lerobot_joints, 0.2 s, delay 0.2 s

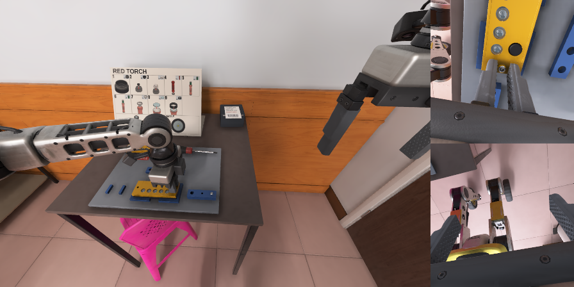R joints 129 57 -92 123 -55 103 -110, 301 -205 314, 0 0 -100, 0 -100 0, 110. L joints 76 44 -88 114 78 -88 158, 387 150 53, 0 0 -100, 100 -4 0, 14. Torso joints 380. Base. Camera 124 5 461, 75 5 -66, 6 -100 0
{"right_j1.pos": 128.8, "right_j2.pos": 56.9, "right_j3.pos": -92.2, "right_j4.pos": 123.1, "right_j5.pos": -55.0, "right_j6.pos": 103.2, "right_j7.pos": -110.0, "right_grip.pos": 100, "left_j1.pos": 75.9, "left_j2.pos": 43.7, "left_j3.pos": -87.6, "left_j4.pos": 114.1, "left_j5.pos": 77.8, "left_j6.pos": -87.7, "left_j7.pos": 158.3, "left_grip.pos": 13, "t1.pos": 379.8, "forward.pos": 0.0, "left.pos": 0.0, "turn_left.pos": 0.0}

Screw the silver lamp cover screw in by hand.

{"right_j1.pos": 128.8, "right_j2.pos": 56.9, "right_j3.pos": -92.2, "right_j4.pos": 123.1, "right_j5.pos": -55.0, "right_j6.pos": 103.2, "right_j7.pos": -110.0, "right_grip.pos": 100, "left_j1.pos": 75.8, "left_j2.pos": 43.7, "left_j3.pos": -87.5, "left_j4.pos": 114.1, "left_j5.pos": 77.7, "left_j6.pos": -87.7, "left_j7.pos": 158.7, "left_grip.pos": 0, "t1.pos": 379.8, "forward.pos": -0.3, "left.pos": 0.0, "turn_left.pos": 0.0}
